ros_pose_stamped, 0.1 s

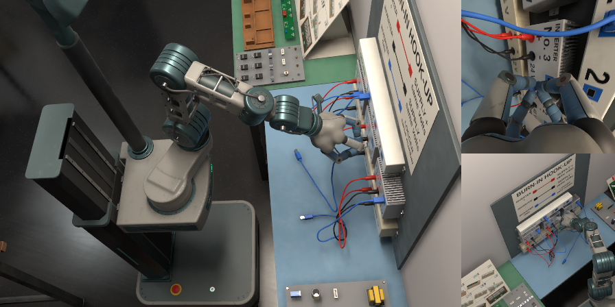R 617 50 244, 71 2 -70, 52 -69 50, 8, tips 0 -18 155, 8 0 150, 0 9 150, -19 0 155. Base. Camera 469 -579 1377, -15 48 -87, 99 3 -16
pose: {position: {x: 0.6168, y: 0.0495, z: 0.2438}, orientation: {x: 0.848, y: 0.365, z: 0.357, w: 0.143}}
gripper: {position: 0.0083}
thumb: {thumb_x: 0.0000, thumb_y: -0.0185, thumb_z: 0.1546}
index: {index_x: 0.0081, index_y: 0.0000, index_z: 0.1503}
middle: {middle_x: 0.0000, middle_y: 0.0088, middle_z: 0.1503}
ring: {ring_x: -0.0189, ring_y: 0.0000, ring_z: 0.1552}
base: {forward: 0.0000, left: 0.0000, turn_left: 0.000}

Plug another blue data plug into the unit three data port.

pose: {position: {x: 0.6206, y: 0.0495, z: 0.2424}, orientation: {x: 0.847, y: 0.361, z: 0.362, w: 0.146}}
gripper: {position: 0.0000}
thumb: {thumb_x: 0.0000, thumb_y: 0.0025, thumb_z: 0.1426}
index: {index_x: -0.0129, index_y: 0.0000, index_z: 0.1343}
middle: {middle_x: 0.0000, middle_y: -0.0122, middle_z: 0.1353}
ring: {ring_x: 0.0141, ring_y: 0.0000, ring_z: 0.1322}
